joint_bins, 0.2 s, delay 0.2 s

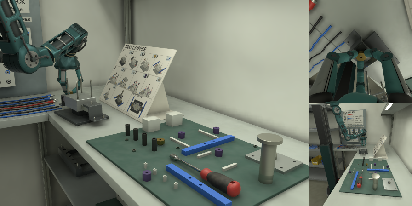R joints -13 12 101 41 -103 110, 423 152 89, 0 0 -100, 11 -99 0, 19, tips 0 -16 150, 16 9 151, -17 10 151. Torso joints 805. Base. Camera -260 -924 361, 72 64 -26, 66 -75 0

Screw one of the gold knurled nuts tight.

124 118 141 108 158 174 7 128 128 128 128 128 128 128 128 128 128 128 128 128
